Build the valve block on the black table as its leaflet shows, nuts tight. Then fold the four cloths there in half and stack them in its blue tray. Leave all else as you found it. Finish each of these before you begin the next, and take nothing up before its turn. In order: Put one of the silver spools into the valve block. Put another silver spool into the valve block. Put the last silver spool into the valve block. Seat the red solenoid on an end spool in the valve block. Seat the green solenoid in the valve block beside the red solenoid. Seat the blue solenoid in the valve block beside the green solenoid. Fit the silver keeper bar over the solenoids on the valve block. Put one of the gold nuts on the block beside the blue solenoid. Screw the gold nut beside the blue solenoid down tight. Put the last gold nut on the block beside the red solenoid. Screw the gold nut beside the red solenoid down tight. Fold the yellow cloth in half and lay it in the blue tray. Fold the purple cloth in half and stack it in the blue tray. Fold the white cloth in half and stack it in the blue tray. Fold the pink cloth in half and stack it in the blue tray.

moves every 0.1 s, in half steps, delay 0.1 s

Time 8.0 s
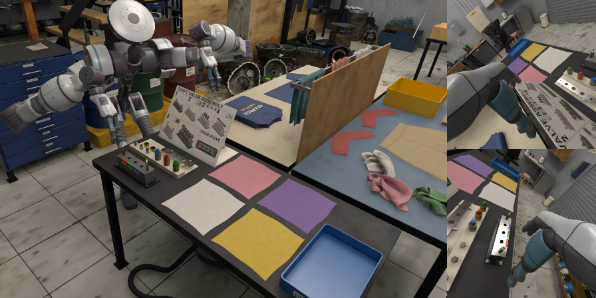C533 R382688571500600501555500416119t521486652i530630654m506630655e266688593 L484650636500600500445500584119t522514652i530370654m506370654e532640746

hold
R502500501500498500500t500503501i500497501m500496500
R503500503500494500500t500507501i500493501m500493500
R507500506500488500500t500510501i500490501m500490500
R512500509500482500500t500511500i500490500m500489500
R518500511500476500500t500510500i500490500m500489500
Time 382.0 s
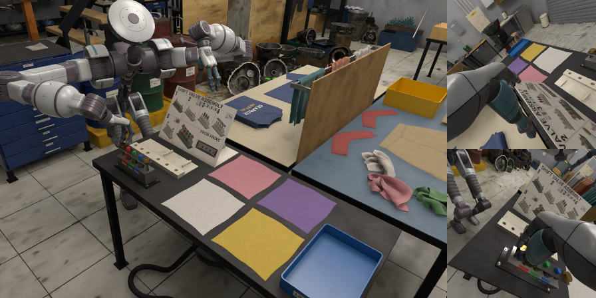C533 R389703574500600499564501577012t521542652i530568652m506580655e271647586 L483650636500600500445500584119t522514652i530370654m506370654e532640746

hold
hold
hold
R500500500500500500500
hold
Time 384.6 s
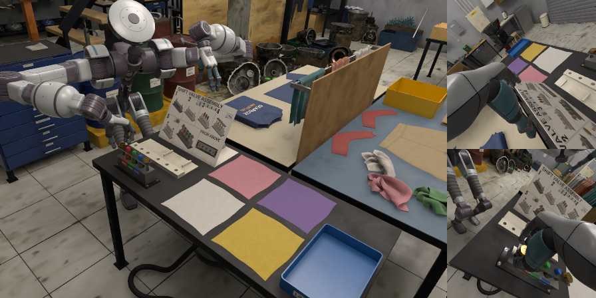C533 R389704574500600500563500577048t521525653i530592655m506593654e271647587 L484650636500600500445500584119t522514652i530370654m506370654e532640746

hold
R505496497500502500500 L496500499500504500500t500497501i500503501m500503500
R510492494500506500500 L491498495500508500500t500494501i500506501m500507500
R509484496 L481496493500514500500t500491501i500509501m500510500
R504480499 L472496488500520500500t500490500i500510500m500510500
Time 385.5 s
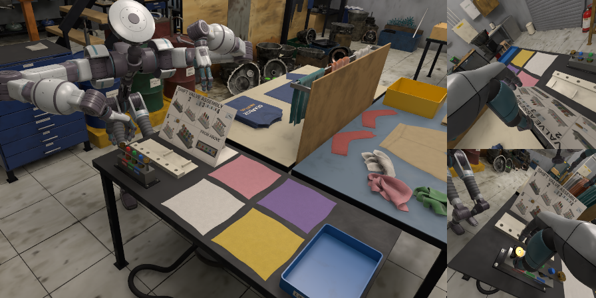C533 R390698573500600500565500576047t521524653i530592655m506592654e272646586 L476649633501600500463500593091t522498653i530387655m506386654e532640742

R500470500e502484501 L456496488499532502500t500489500i500511500m500511500e496500482
R500470500500502500500 L453498489499532502500t500489500i500511500m500511500
R500470500500506500500 L453498491499532502500t500490500i500511500m500511500
R502470501500508500500 L451498491499530502500t500492500i500505500m500505500
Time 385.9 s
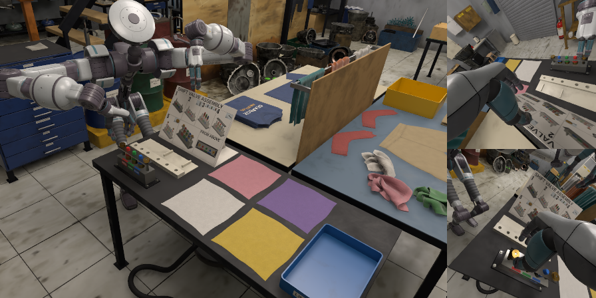C533 R390692573500600499566500575047t521524653i530592655m506592654e272643587 L466648631500600500484500599063t522484653i530401655m506401655e531640738

R502470501500510500500 L451498491500530500500t500498500i500504500m500504500
R504470501500512500500 L451500491500532500500t500498500
R504470501500512500500 L452500493499532502500i500504500
R506470502500512500500 L450498495501532502500t500491499i500507499m500504499
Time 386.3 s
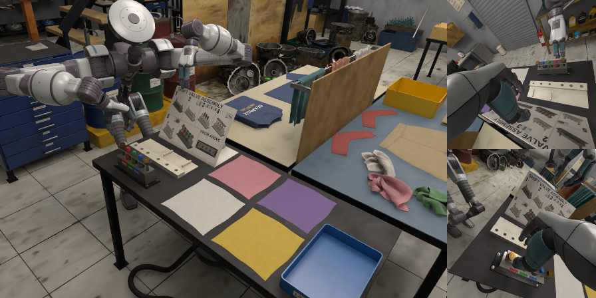C533 R390685573500600499571500571047t521524653i530592655m506592654e271642587 L456648629501600500506500600050t522478653i530408655m506408654e531642732

R506470502500510500500 L452498495501530502500t500499500i500499500m499500500e495500472
R506470502500510500500 L450500493499530502500i500497500m500499500
R508470502500510500500 L450502495499532502500i500496500
R510472503500512500500e499482504 L447504496500532500500t500501500
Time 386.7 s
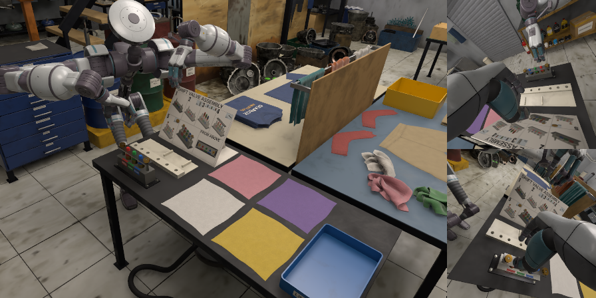C533 R392679573500600499576501565047t521524653i530592655m506592654e270640588 L446647628500600500527500596045t522475653i530409655m505409654e530642726

R512472501500512500500 L447502496500532500500
R512470503501512498500 L444502499500530500500
R512470503501512498500 L444506501499530502500
R512472503500512500500 L444508501501532502500
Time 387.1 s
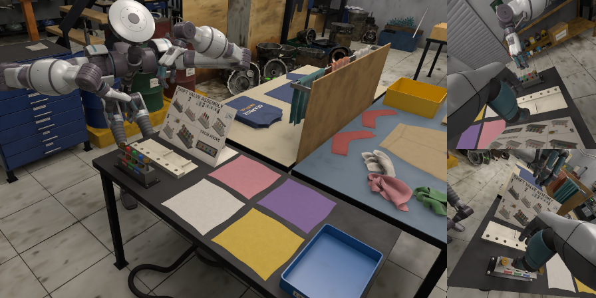C533 R394673574500600500581500559047t521524653i530592655m506592654e271636588 L435648628500600500548500588047t522476653i530408654m506408654e528644717

R512472503500510500500 L444508501501532502500
R514472504500510500500 L443508503500532500500e485504457
R514470504500512500500 L441510505500532500500
R515470504500512500500 L440510507500530500500
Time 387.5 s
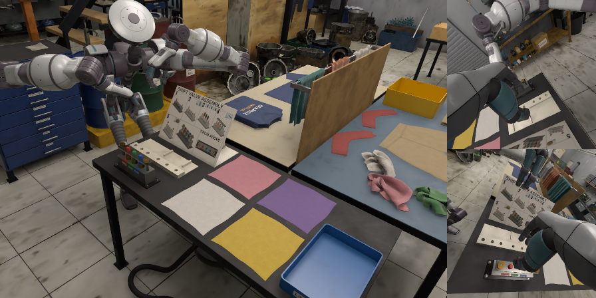C533 R396668575500600500585500552047t521524653i530592655m506592654e271634588 L424649629500600500566500575047t522476653i530408654m506408654e525646708

R517470505498510499500 L440512509499530502500
R518474503498510499500e510502494 L440514509499532502500
R517472505501512498500e512500495 L440514509501532502500
R517474505501512498500 L438514508502530501500
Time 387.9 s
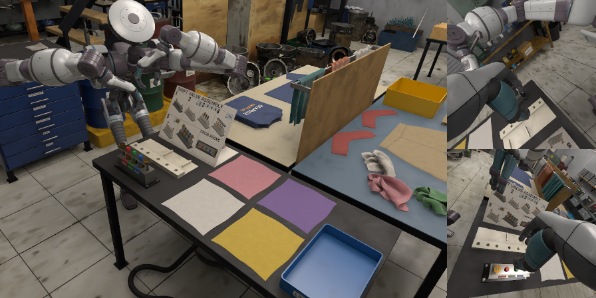C533 R400661575499600499589501545047t521524653i530592655m506592654e274633588 L412652630500600500581500559047t522476653i530408654m506408654e521648698

R515474504500510500500 L442514509500528500500
R514478504500508500500 L450510509500524500500
R512484503500506500500 L467508508500518500500
R508492502 L480506505500510500500
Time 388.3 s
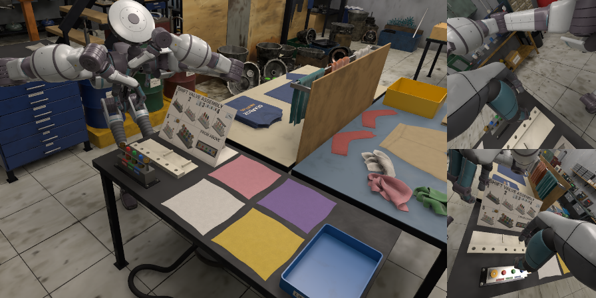C533 R403656576500600500592500539047t521524653i530592655m506592654e276631587 L400654632500600500591500541047t522476653i530408654m506408654e515651688

R504496501500502500500 L489502503499506502500
L496500501
hold
hold
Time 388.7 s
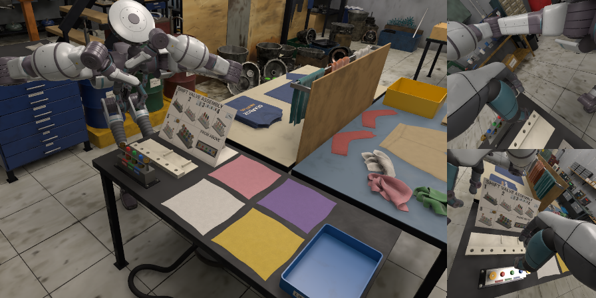C533 R404655576500600500593500537047t521524653i530592655m506592654e276630587 L397655633500600500593500536047t522476653i530408654m506408654e513652685

Le501490504
Le508470517
Le511446528
Le512434534
